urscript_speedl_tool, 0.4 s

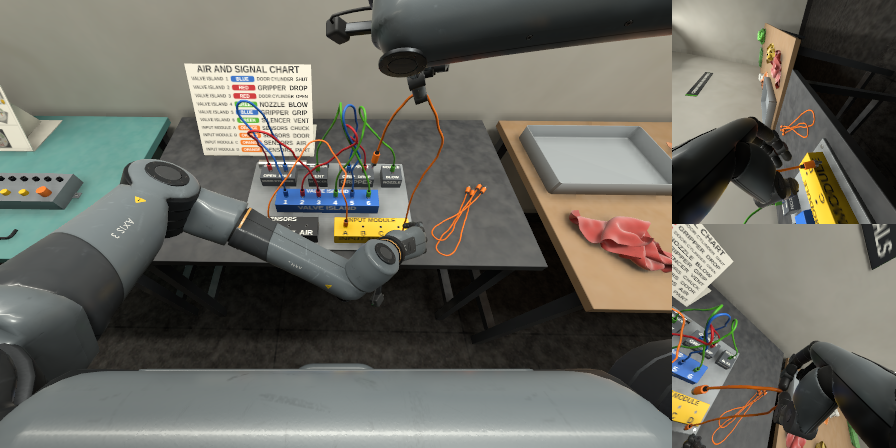R 143 253 417, 33 94 -8, 27 -1 96, 0, tips 18 36 108, 24 52 110, 6 45 63, -14 43 56. L 159 578 325, -6 74 67, -99 6 -16, 25, tips 17 -26 124, 25 -67 125, 6 -68 124, -14 -67 121. Base. Head 0 57. Camera 714, 0 84 54, 100 0 0

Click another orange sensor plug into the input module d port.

speedl(in_tool([-0.001, 0.000, -0.004, 0.00, 0.00, 0.00]), a=5) # right
rq_move(255) # right
set_thumb([0.000, 0.000, 0.000]) # right
set_index([0.000, 0.000, 0.000]) # right
set_middle([0.000, 0.000, 0.000]) # right
set_ring([0.000, 0.000, 0.000]) # right
speedl(in_tool([0.023, -0.063, 0.067, -0.01, 0.11, -0.01]), a=5) # left
rq_move(189) # left
set_thumb([0.000, 0.000, 0.000]) # left
set_index([0.000, 0.000, 0.000]) # left
set_middle([0.000, 0.000, 0.000]) # left
set_ring([0.000, 0.000, 0.000]) # left
set_base([0.000, 0.000, 0.000])
set_head([0.00, 0.00])
